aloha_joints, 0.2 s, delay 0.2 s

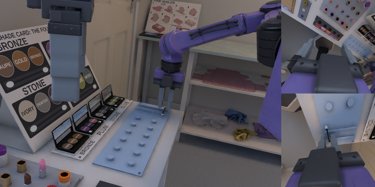R joints 73 126 86 130 -69 -83 -40, 248 -503 35, 0 0 -100, 93 -37 0, 20. L joints 146 -5 38 72 11 -93 67, 514 0 294, 0 0 -100, 0 -100 0, 94. Torso joints 622. Base. Camera 480 336 409, -16 -92 -37, -99 13 10
[2.553, -0.086, 0.670, 1.261, 0.189, -1.632, 1.169, 1.00, 1.277, 2.192, 1.509, 2.267, -1.213, -1.457, -0.695, 0.21, 0.622, 0.000, 0.000, 0.000]

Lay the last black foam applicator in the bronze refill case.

[2.553, -0.086, 0.670, 1.261, 0.189, -1.632, 1.169, 1.00, 1.276, 2.172, 1.472, 2.256, -1.253, -1.420, -0.696, 0.21, 0.622, 0.000, 0.000, 0.000]
